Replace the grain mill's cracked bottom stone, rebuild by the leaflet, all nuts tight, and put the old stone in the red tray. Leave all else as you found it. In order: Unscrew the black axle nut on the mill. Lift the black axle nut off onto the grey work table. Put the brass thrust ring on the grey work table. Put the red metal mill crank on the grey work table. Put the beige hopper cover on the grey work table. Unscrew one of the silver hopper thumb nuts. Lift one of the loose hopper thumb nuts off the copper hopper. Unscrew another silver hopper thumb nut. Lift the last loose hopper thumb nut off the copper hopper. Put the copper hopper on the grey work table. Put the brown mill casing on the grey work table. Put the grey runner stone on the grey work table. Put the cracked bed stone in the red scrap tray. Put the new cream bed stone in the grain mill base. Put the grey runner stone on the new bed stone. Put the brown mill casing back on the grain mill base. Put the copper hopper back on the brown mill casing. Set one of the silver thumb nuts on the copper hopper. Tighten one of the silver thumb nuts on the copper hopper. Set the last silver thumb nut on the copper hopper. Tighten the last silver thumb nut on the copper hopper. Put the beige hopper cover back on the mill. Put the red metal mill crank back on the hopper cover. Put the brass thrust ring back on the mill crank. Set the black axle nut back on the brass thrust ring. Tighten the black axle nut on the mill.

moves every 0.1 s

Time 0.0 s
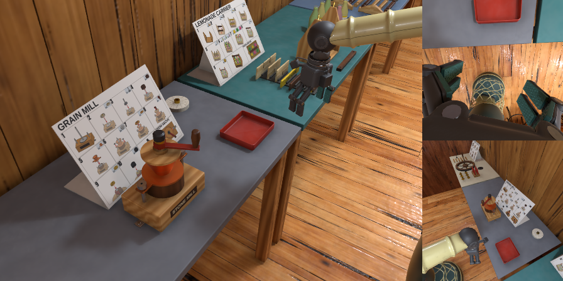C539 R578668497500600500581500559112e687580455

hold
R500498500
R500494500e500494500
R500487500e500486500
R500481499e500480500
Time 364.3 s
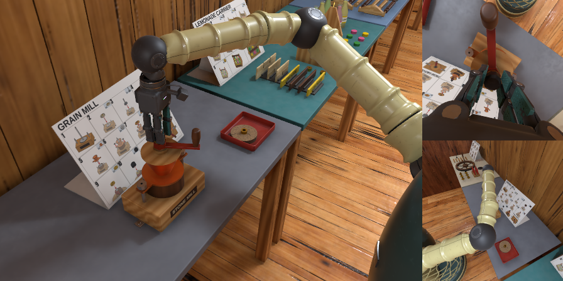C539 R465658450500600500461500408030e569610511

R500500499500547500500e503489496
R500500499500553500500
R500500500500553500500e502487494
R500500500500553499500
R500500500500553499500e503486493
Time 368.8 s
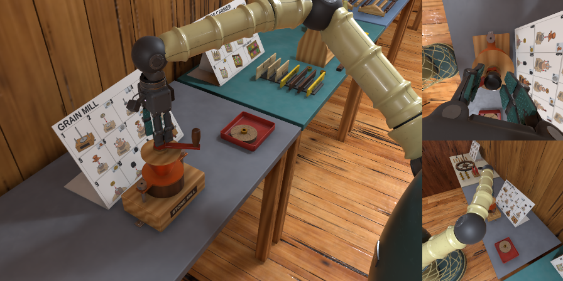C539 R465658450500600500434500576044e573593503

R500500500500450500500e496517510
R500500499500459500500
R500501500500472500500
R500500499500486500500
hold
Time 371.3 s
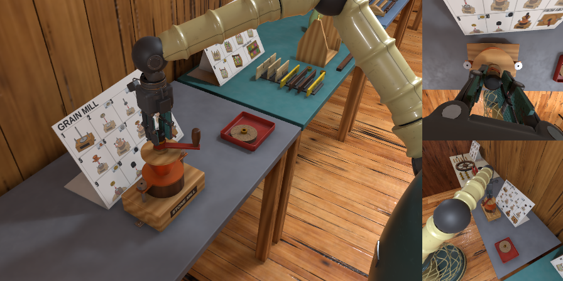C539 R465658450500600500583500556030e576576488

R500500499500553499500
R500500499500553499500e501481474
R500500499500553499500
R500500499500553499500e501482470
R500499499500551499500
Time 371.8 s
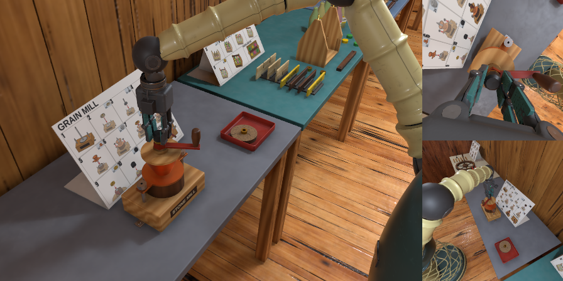C539 R465658450499600500592500460030e577565474

R500499499500541499500e499487475
R500499499500529499500
R500499499500517500500
hold
hold
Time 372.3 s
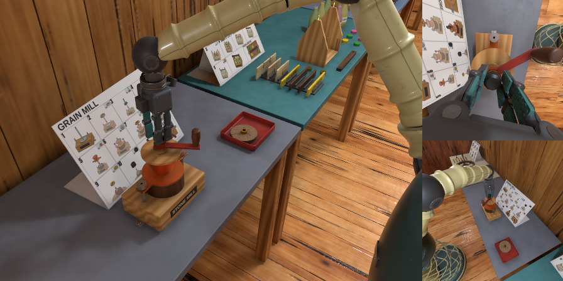C539 R465658450500600500567500425031e577561466

R500499499500503500517
hold
hold
hold
hold
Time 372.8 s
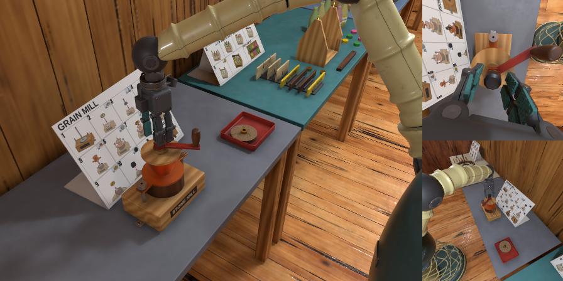C539 R465658450499600500565500424048e577561465

hold
R501483499500500500540
R502466499500499500540e510493499
R508459498500495500540e516491503
R515464497500489500526e520491507
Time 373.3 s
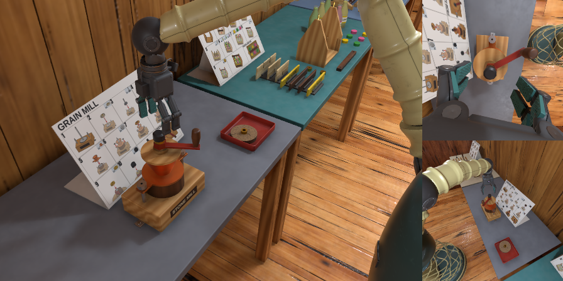C539 R467644449499600500569500427094e581558465

R523471496500476500500e525493516
R530479495500464499500e527497525
R535483494500458500500e530500531
R538486493500457500500e531503533
R540486492500457499500e530505533
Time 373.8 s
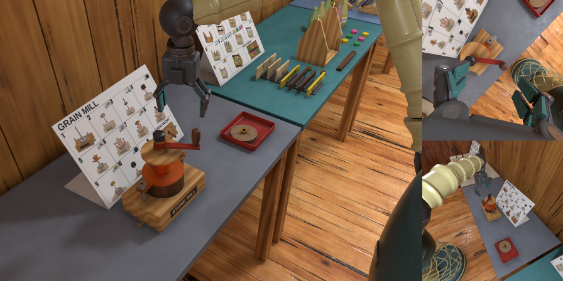C539 R485634446499600500599501489095e597556479

R540487492500457499500e528507532
R539487493500457499500e528510532
R538487493500459499500e525512530
R532489494500465499500e520511525
R524492495500473499500e514509519
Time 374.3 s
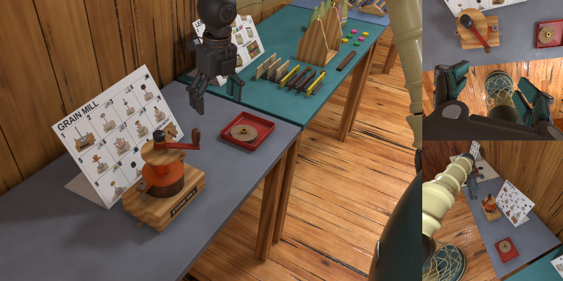C539 R504627443499600500581501558095e612561495

R513496496499485499500
hold
hold
hold
hold
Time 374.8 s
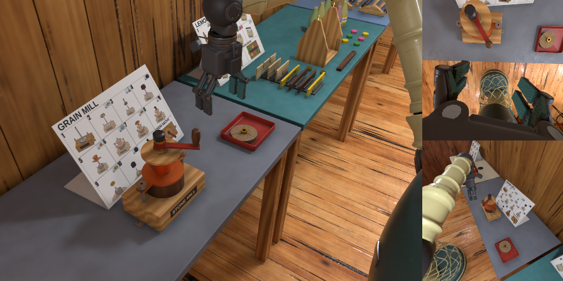C539 R506627442500600500576500565095e614563498

hold
R500500500
hold
hold
hold
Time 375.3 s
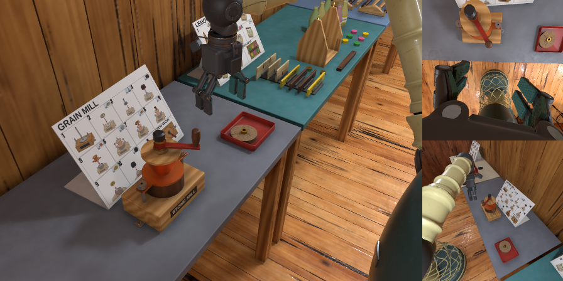C539 R507627443500600500576500565095e614563498

hold
hold
hold
hold
hold
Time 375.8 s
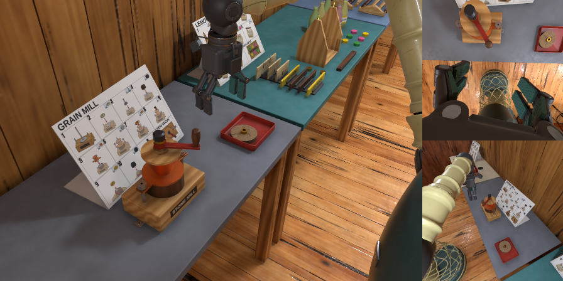C539 R507627443500600500576500565095e614563498

done
